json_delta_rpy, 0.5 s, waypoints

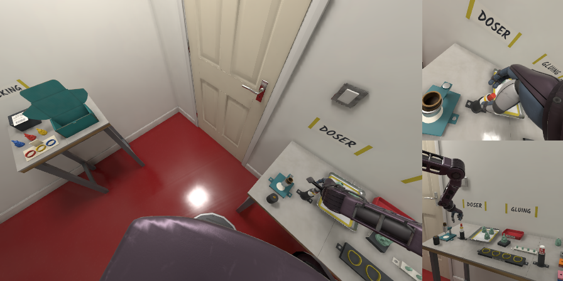R 417 -372 151, 12 7 -99, 75 -66 5, 39, tips 12 14 104, 20 65 105, 6 65 105, -8 34 52, -18 33 47. Base. Camera 117 17 786, 52 17 -84, 30 -95 0

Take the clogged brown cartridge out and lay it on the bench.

{"arm": {"position": {"x": 4.0, "y": 89.1, "z": -13.2}, "rotation": {"roll": 22.2, "pitch": -15.3, "yaw": -19.5}, "thumb": {"thumb_x": 0.1, "thumb_y": -0.5, "thumb_z": -0.1}, "index": {"index_x": -0.1, "index_y": 0.1, "index_z": 0.0}, "middle": {"middle_x": -0.1, "middle_y": -0.2, "middle_z": 0.0}, "ring": {"ring_x": 0.0, "ring_y": -0.2, "ring_z": 2.4}, "little": {"little_x": 0.8, "little_y": -0.5, "little_z": 1.5}}, "base": {"forward": 0.0, "left": -0.1, "turn_left": 0.0}}
